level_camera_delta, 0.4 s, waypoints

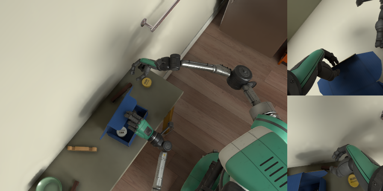R -75 1273 633, -62 65 -45, -58 1 81, 27, tips 15 26 124, 24 68 125, 6 68 126, -10 40 66, -21 39 60. L -105 1280 419, -81 23 55, 20 97 -11, 18, tips 15 -32 124, 24 -64 125, 5 -65 126, -10 -41 60, -22 -40 53. Base. Camera 1456, -3 92 38, 100 3 0

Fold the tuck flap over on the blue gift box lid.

R500500500500500500499t500500500i500500500m500499499r500499500l500500500 L498501500500500500511t500505501i500495500m501495499r500501505l501501504 B500500500
